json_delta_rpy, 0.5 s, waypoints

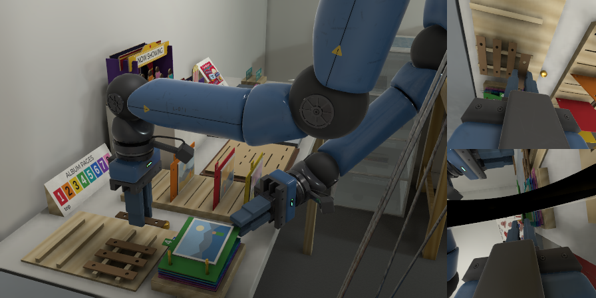R 300 177 67, 25 96 -13, 5 -15 -99, 13. L 463 258 67, 1 0 -100, 26 -97 0, 17. Base. Camera -43 731 509, 51 -75 -42, -82 -57 0

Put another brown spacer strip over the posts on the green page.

{"right": {"position": {"x": -5.9, "y": -18.4, "z": 2.1}, "rotation": {"roll": 0.1, "pitch": -0.1, "yaw": -0.1}}, "left": {"position": {"x": -94.9, "y": 35.7, "z": 23.1}, "rotation": {"roll": 0.0, "pitch": 0.2, "yaw": 0.1}, "grip": 0.00}}
